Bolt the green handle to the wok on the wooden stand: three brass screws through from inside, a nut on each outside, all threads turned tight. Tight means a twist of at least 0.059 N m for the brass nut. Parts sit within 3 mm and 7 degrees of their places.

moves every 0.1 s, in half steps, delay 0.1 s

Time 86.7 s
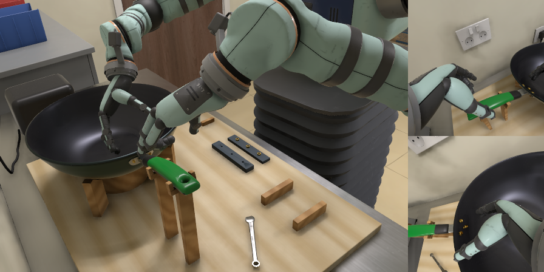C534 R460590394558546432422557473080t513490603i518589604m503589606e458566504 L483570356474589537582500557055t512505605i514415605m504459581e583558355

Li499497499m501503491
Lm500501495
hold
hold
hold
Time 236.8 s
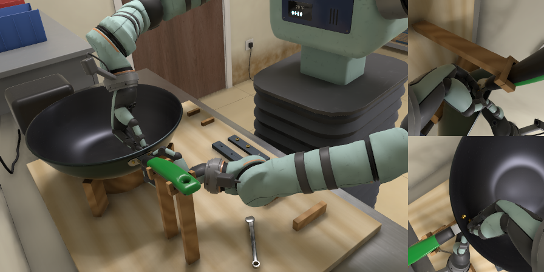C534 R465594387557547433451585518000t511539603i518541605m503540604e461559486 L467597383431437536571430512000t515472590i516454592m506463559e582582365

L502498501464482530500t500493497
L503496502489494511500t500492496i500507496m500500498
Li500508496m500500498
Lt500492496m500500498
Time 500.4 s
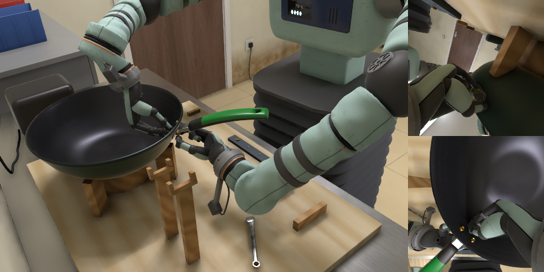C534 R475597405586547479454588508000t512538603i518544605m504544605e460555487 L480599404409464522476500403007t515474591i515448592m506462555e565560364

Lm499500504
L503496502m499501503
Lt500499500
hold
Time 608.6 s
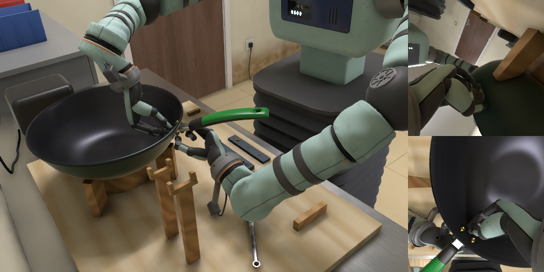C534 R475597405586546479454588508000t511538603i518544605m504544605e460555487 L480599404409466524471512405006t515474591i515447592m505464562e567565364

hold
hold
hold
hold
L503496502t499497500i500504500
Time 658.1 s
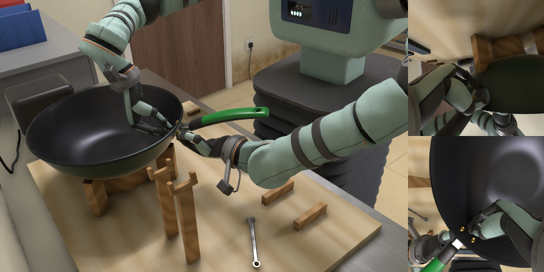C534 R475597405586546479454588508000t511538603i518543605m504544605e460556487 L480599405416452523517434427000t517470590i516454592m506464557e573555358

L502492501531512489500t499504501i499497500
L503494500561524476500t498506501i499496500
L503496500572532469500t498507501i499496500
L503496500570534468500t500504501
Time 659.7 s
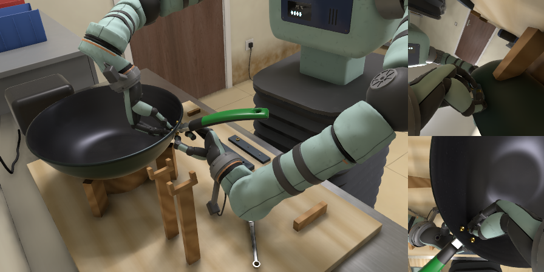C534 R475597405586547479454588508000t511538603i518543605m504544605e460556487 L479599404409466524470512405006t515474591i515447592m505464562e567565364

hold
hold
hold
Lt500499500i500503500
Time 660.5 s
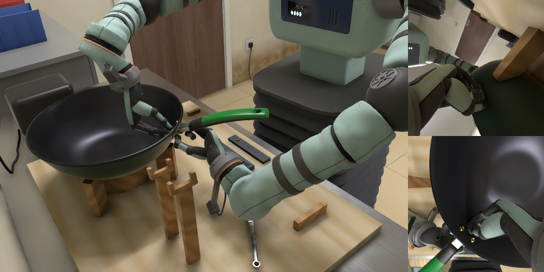C534 R475597405586546479454588508000t511538603i518543605m504544605e460556487 L479599405409466524470512405002t515472591i516451592m505464562e567565364

L504496501496498502500i500505500
L503498502472484514500t500498498i500502498
L502498501444468527500t500493497i501505496m500500498
L503498500432464533500t501490496i502507495m501500497
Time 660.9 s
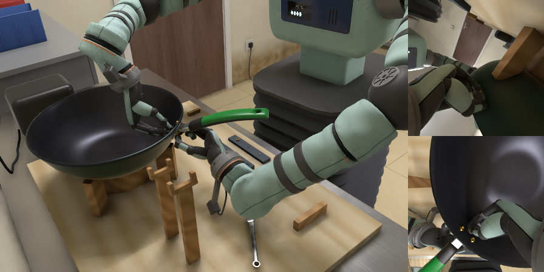C534 R475597405586546479454588508000t511538603i518543605m504544605e460556487 L479599405409465523475502403001t515473590i516455592m505464562e568563363

L504498501427464532500e512464484
L503498502426466531500t501491496i501508495m500500497
L503498502431472528500t502490495i499509494m500500497
L503498502457484517500i498509494
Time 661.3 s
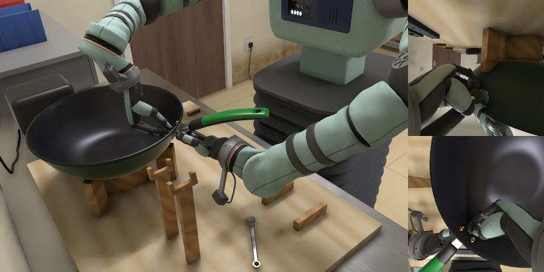C534 R475597405586547479454588508000t511538603i518543605m504544605e460555487 L479599405414454520507448415000t515471590i520455592m506464559e571555359

Lm500500497
hold
hold
Lt500490495i502509494m500500498
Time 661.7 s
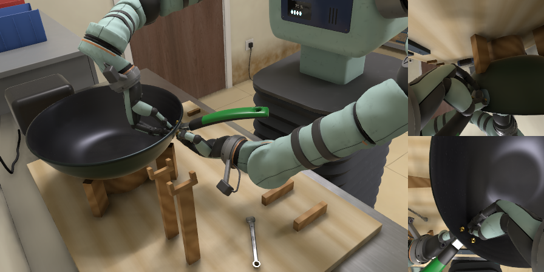C534 R475597405586546479454589508000t510537603i518543605m504544605e460555487 L480600405415452523517434427000t516471590i516455592m505464555e573555358

L503492500t500495498i501505498m500500499
Lt500501500i501500500m500500501
Li500499500
L503492500506502499500t500502500i500498500
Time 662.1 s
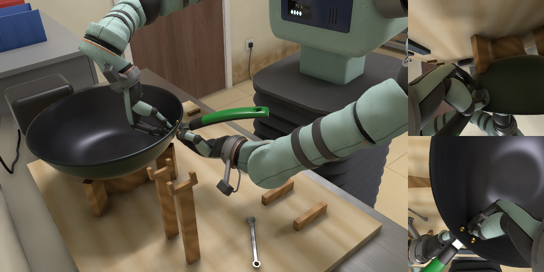C534 R475597405586546479454589508000t510537603i518543605m504544605e460555487 L480600405415452523517434427000t516471590i516454592m505464555e573555358

L503492500531512489500t499504500i499497500
L502492501558524477500t499505500i499497500
L500494500570532471500t499506501i499496500
L503496500573534468500
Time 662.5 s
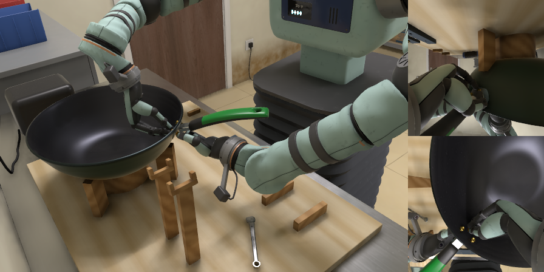C534 R475597405586547479454588508000t511538603i518543605m504544605e460555487 L479599405413455520505452412003t516473590i515451592m505464556e571556359

L504496498571536466500t500501500
L504496498566536470500t500498500i500498500
L504496501539522482500t499497500m500500503
L504498501512508494500m500500505
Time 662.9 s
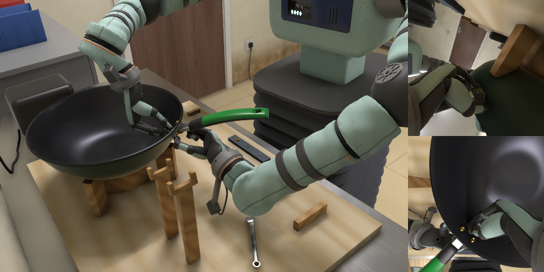C534 R475597405586547479454588508000t511538603i518543605m504544605e460555487 L479599404409465523473506404008t516476590i515448592m505464556e567564364

L504498501503502500500m500500505
hold
Lt499498500i500503500m500499502
Lt499496500i500505500
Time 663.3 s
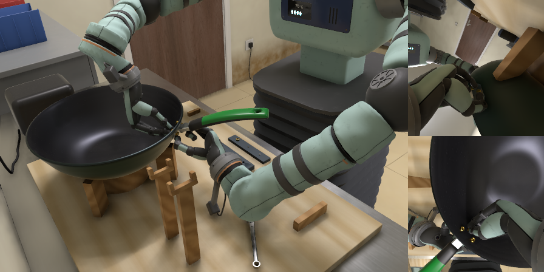C534 R475597405586547479454588508000t511538603i518543605m504544605e460555487 L479599404409466525470512405006t515474591i515447592m505464561e567565365

L503496502t500496500
Lt500496500i501505500
Lt501502500i501505500
Lt500502499i501505499
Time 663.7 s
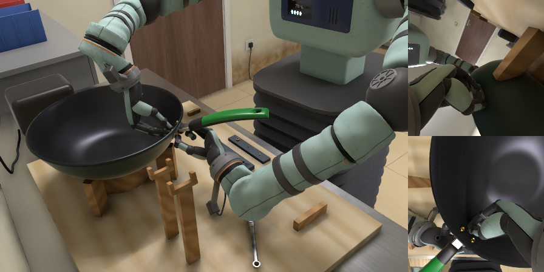C534 R475597405586547479454588508000t511538603i518543605m504544605e460555487 L479599405409466524470512405001t514471591i515452592m505463562e567565365

L503496502496496502500t500499499i500502499
L502496501472482514500t500495498i500502498m500500499
L502498501444468527500m500500498
L502498501430464532500t501494498i501503498m500500497
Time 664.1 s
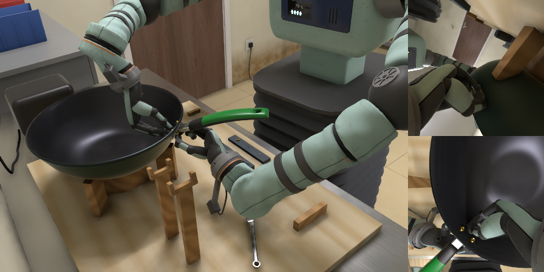C534 R475597405586546479454588508000t511538603i518543605m504544605e460555487 L479599405410463521479495402000t515472590i516454592m505463562e569561362

L502498501428466531500e508462483
L502498501426468531500i501505498m500500497
L502498501430472529500t500494497
L503496502457484517500t500493497i501506497m500500498
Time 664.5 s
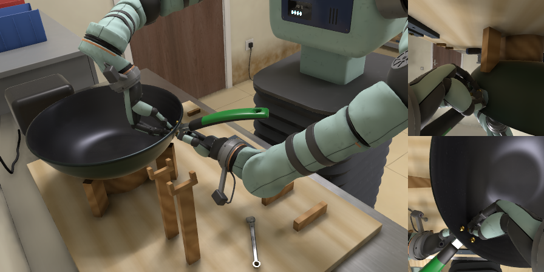C534 R475597405586546479454588508000t511538603i518543605m504544605e460555487 L479599405414454521507448415000t516471590i516454592m505463559e571556359

L503496502485494506500t498493497i501507496m500500498
Lt498492496i501508495m500500498
hold
Lt498493497i501507496
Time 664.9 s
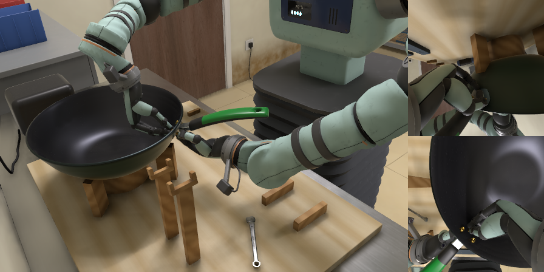C534 R475597405586546479454588508000t510538603i518543605m504544605e460555487 L479600405415452523518434427000t517471590i515454592m505463556e573555358

L503492500t500498499i501502499
Lt500501500i500499500m500500501
Lt500502500i500499500
L502494501506502499500t500503500i500498500
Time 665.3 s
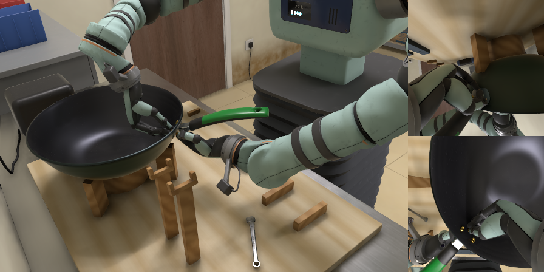C534 R475597405586546479454589508000t511538603i518543605m504544605e460555487 L480599405415452523517434427000t518470590i516453592m506463556e573555358

L503494500531512489500t499504501i500497500
L503494500558524477500t499506501i500496500
L503494500572532469500i500496500
L503496500573536468500t500501500
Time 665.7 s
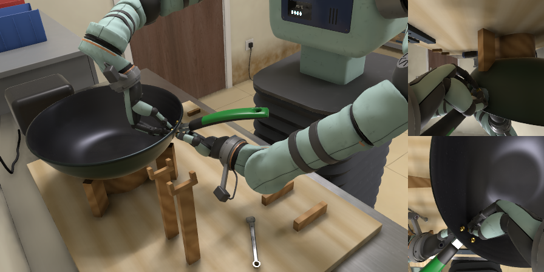C534 R475597405586547479454588508000t511538603i518543605m504544605e460555487 L479599404413454520505452412005t518474591i516450592m505463556e571556359

L503496500570538468500t500499500
L503496500564536469500t500498500
L504496498540522480500t499499500m500500503
Lt498499500i499499500
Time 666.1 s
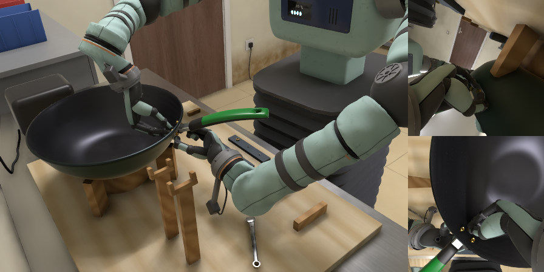C534 R475597405586547479454588508000t511538603i518543605m504544605e460555487 L479599404409465524473505404007t517475591i516448592m505463556e567564364

L504498501503500500500i499500500m500500504
Lm500500503
Lt499498500i500504500m500500503
L503496502t499496500i501506500
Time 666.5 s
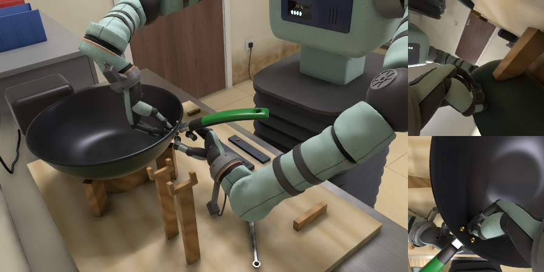C534 R475597405586547479454588508000t511538603i518543605m504544605e460555487 L479599404409466524470512405006t515474591i515447592m506463561e567565364

Lt499496500
L503496502t500497500i501506499
Lt500502500i501506499
Lt500500498i500502498
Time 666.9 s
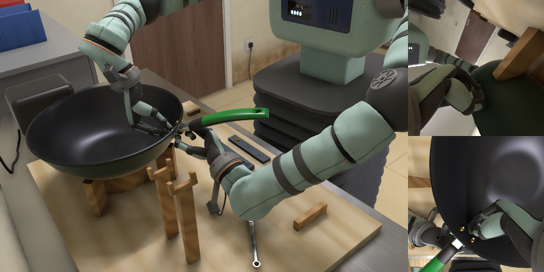C534 R475597405586547479454588508000t511538603i518543605m504544605e460555487 L479599405409466524471512405000t515471591i516453592m506463562e567565364

L503496502495498504500t500497498i500503498m500500498
L502498501471484515500t501493497i501504497m500500497
L502498501445468526500t501495499i501503499
L502498501431464531500m500500497
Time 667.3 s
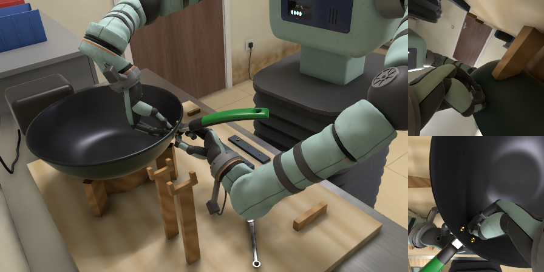C534 R475597405586546479454588508000t511538603i518543605m504544605e460555487 L479599405410463522479495402000t515471590i516455591m506463560e569561362

L503498502427464532500t500495498i500505498e511462483
L502498501427466532500t500494497m500500498
L502498501430472529500t500493497i501506497m500500498
L503496502457484517500
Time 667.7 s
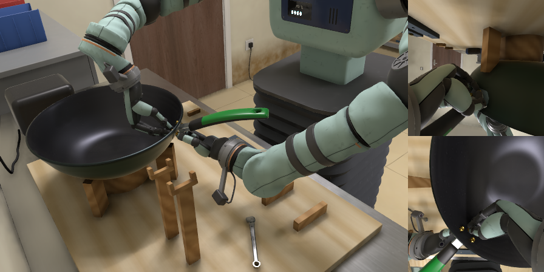C534 R475597405586546479454588508000t511538603i518543605m504544605e460555487 L479599405414454520507449414000t515471590i516455592m506463558e571556359

L503494502485494506500t499492497i502508496m500500498
Lt498492496i501508495m500500498
Lt498491496i500509494
Lt498493497i499508495
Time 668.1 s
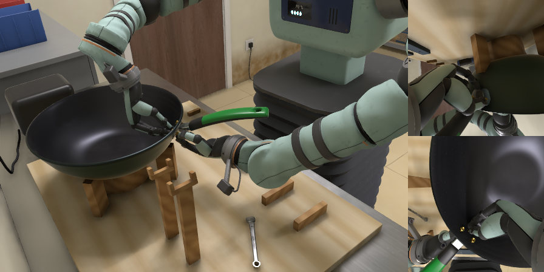C534 R475597405586546479454588508000t510538603i518543605m504544605e460555487 L480600405415452523518434427000t517471590i517455592m506463555e573555358

L502492501t500498499i500503499
Lt501501500i500499500m500500501
Lt501502500i501499500
L500492500504502498500t500503500i501498500
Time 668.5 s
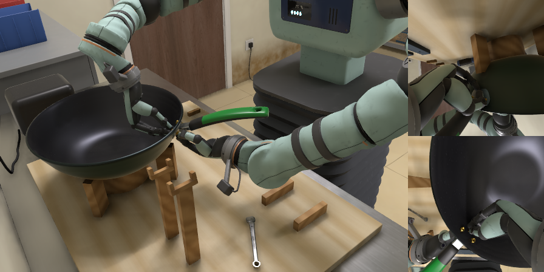C534 R475597405586546479454589508000t510537603i518543605m504544605e460555487 L480600405415452523518434427000t517470590i517454592m506463555e573555358

L501492498531514489500t499504500i500497500
L503494500561526476500t499506501i501495500
L503494500572532469500t499506501i501495500
L503496500570534468500t500502500i501495500m500500501
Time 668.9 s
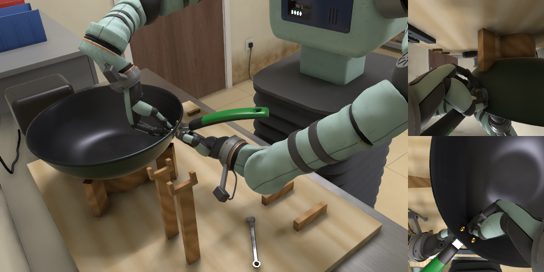C534 R475597405586547479454588508000t511538603i518543605m504544605e460555487 L479599405413454520504453412005t517474590i518451592m506463556e571556359

L503496500570536468500t499498500i499497500m500500502
L503496500566536470500
L506498499540522480500i498500500m500500503
L504498501t498499499i497501499m500500505
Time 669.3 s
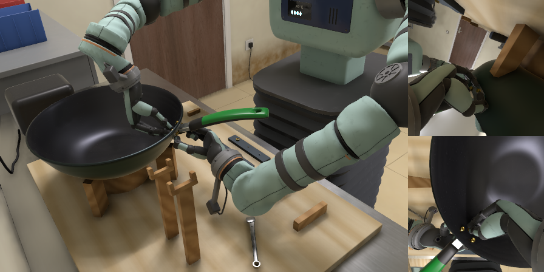C534 R475597405586547479454588508000t511538603i518543605m504544605e460555487 L479599404409465523473506404008t516475590i518446592m506463557e567564364

L504496501503502500500t498499500i498501500
Lt499500500
Li499500500
hold
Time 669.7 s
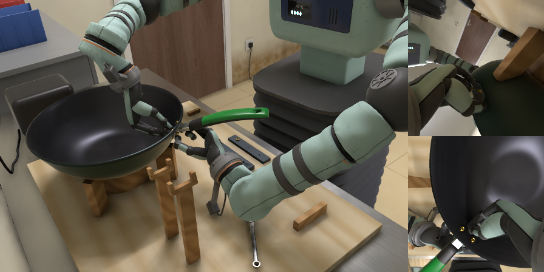C534 R475597405586547479454588508000t511538603i518543605m504544605e460555487 L479599404409466525470512405006t514474590i515447592m506463562e567565365

hold
hold
hold
hold
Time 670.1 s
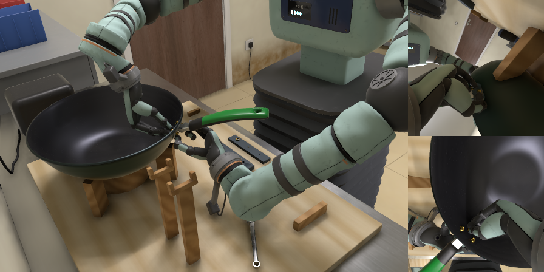C534 R475597405586546479454588508000t511538603i518543605m504544605e460555487 L479599404409466525470512405007t515474590i515447592m506463562e567565365

hold
hold
L502498501t500497500i500503500
Lt500496500i501505500
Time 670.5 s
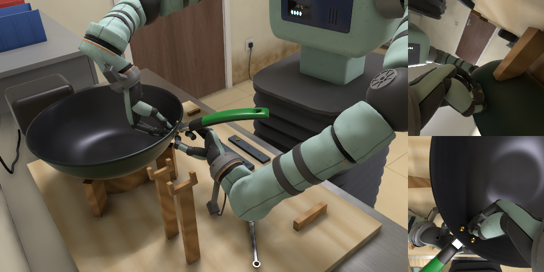C534 R475597405586546479454588508000t511538603i518543605m504544605e460555487 L479599404409466524470512405007t515474590i515447592m506463562e567565365

L503496502t500496500
Lt500497500i501505500
Lt500502500i500505500
L504496501495496504500i500505500
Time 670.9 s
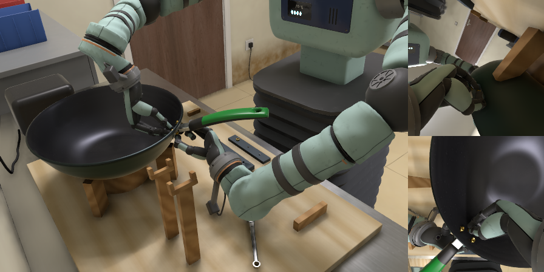C534 R475597405586546479454588508000t511538603i518543605m504544605e460555487 L479599405409466524470512405000t515471591i516453592m506463562e567565365

L503498502471482515500t500500499i500500499
L502498501445468526500t501495498i501503498m500500499
L502498501431464531500t500495498m500500498
L503498502427466532500m500500497e511462483
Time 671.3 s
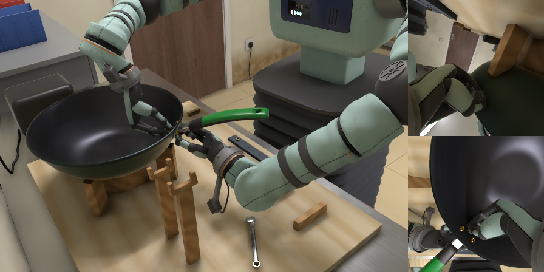C534 R475597405586546479454588508000t511538603i518543605m504544605e460555487 L479599405410460520487482403000t515472590i516454591m506463562e569561362

L502498501426468531500t500495498i500504498
L502498501431472528500t500494498i500505498m500500498
L503496502457484517500i501505497m500500498
L503496502484494508500t499493497i501506496m500500498
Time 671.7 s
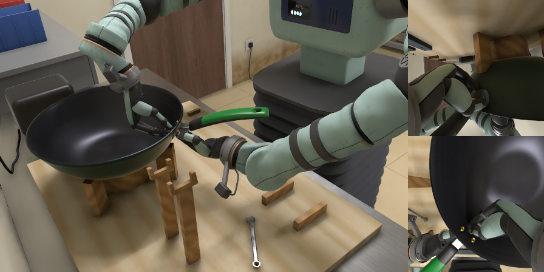C534 R475597405586546479454588508000t510538603i518543605m504544605e460555487 L479600405415452523516435426000t517471590i516454592m506463559e573555358

Lt498492497i501507496m500500498
Lt498492496i502508495
hold
L502494501t499495498i501505497
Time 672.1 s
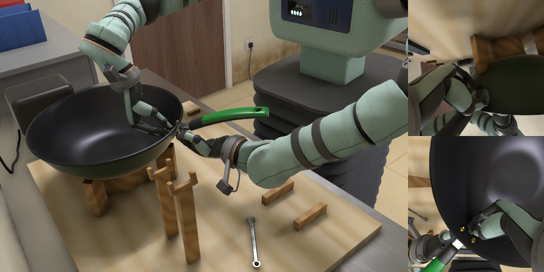C534 R475597405586546479454588508000t510538603i518543605m504544605e460555487 L479600405416452523518434427000t517471590i517455592m506463557e573556358

L503492500t500499500i498501500
Lt500501500i497499500
Lt500502500i498498500
L503492500512504497500t500504500i499497500
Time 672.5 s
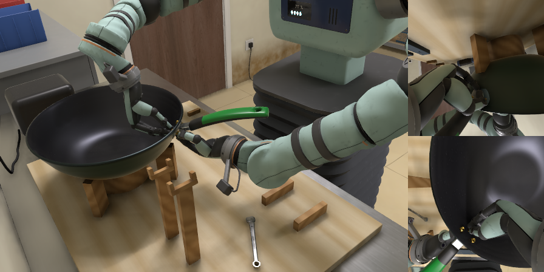C534 R475597405586546479454589508000t510537603i518543605m504544605e460555487 L479600405416452523518434427000t517471590i516454592m506463557e573555358

L503492500542516484500t499505500i499497500
L503494500563528473500t499506501i499496500
L501496498572534469500t499505501
L503496500573536468500t500501501i500497500
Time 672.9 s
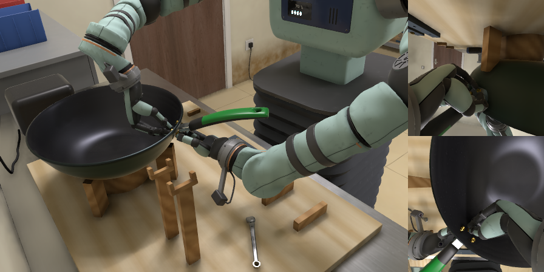C534 R475597405586547479454588508000t511538603i518543605m504544605e460555487 L479599405412456520498462407007t517476590i515450592m506463557e571556359

L503496500571538466500t500498500
L503498500559532472500m500500501
L504498501531516486500t500498500
Lt499499500m500500503
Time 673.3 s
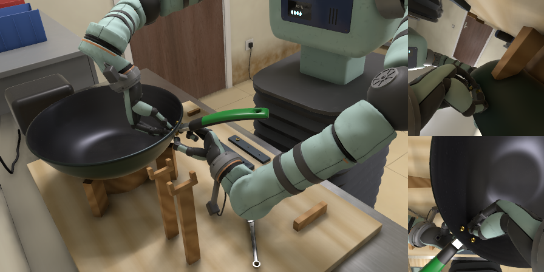C534 R475597405586546479454588508000t511538603i518543605m504544605e460555487 L479599404409466524471511405007t517475591i515448592m506463557e567565364

Lm500500504
L503496500500500500500
Lt499500500m500500503
hold
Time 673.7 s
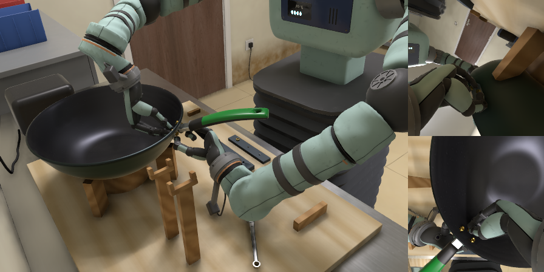C534 R475597405586547479454588508000t511538603i518543605m504544605e460555487 L479599404409466524471512405006t516474591i515448592m506463561e567566365

Lt499496500i500505500
L505498504
Lt500496500i501505500
L503496502t500497500i501506500
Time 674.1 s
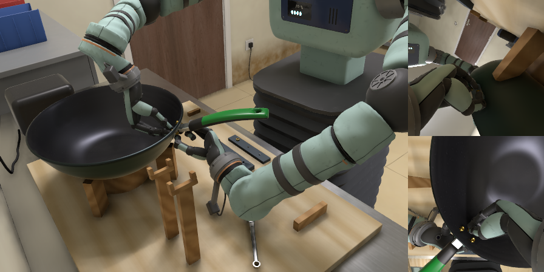C534 R475597405586547479454588508000t511538603i518543605m504544605e460555487 L479599405409466524471512405001t515471591i515452592m506463562e567566365

Lt500502499i501505499
Lt500498498i500502498
L502496501489494504500t500496497i500502497m500500499
L502498501461478518500t500494498i500503498m500500498
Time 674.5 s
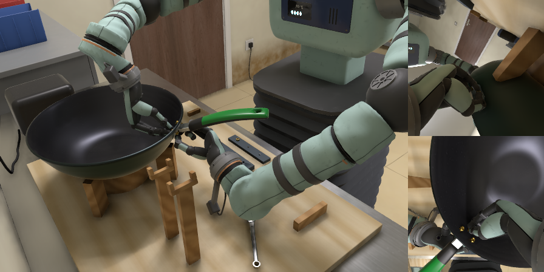C534 R475597405586547479454588508000t511538603i518543605m504544605e460555487 L479599405409466524471511405000t515472590i516455591m506463562e567566365

L503498502440466529500m500500497
L503498502430464532500t501494498i501505498e509458482
L502498501427466532500t501493497m500500498
L503498500426468531500i501506497m500500498
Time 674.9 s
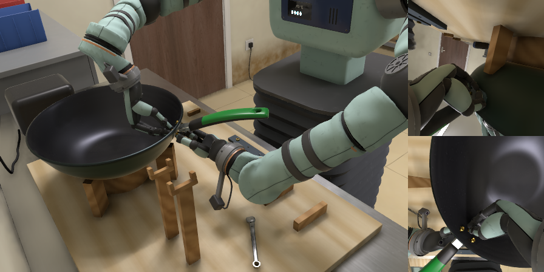C534 R475597405586547479454588508000t511538603i518543605m504544605e460555487 L479600405413456519502457410000t515471590i516455592m506463559e570557360

L504498501437476527500t501492496
L503496502465488513500t500491496i501507496m500500498
Li502508495
hold
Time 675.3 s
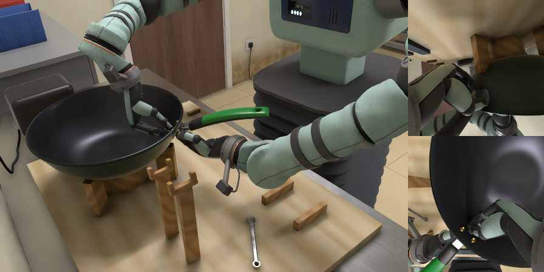C534 R475597405586546479454588508000t510538603i518543605m504544605e460555487 L479600405415452523517434427000t517471590i516454592m506463557e573555358

Lt499490495i502510494m500500499
Lt499494497i499506496
L503494500t500499499i498501499m500500501
L503492500t501501500i500499500m500500501
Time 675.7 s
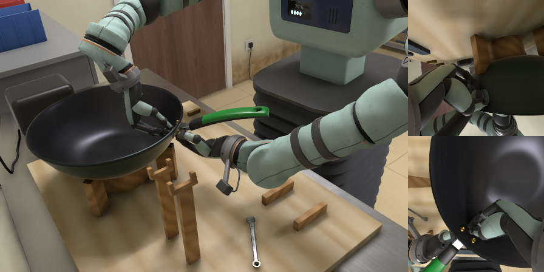C534 R475597405586546479454589508000t510537603i518543605m504544605e460555487 L479600405415452523517434427000t516471590i517455592m506463556e573555358

Lt501502500i500498500
L503494500512504497500t500503500i500497500
L503494500542516484500t499504500i500497500
L503494500565528474500t499506501i500496500
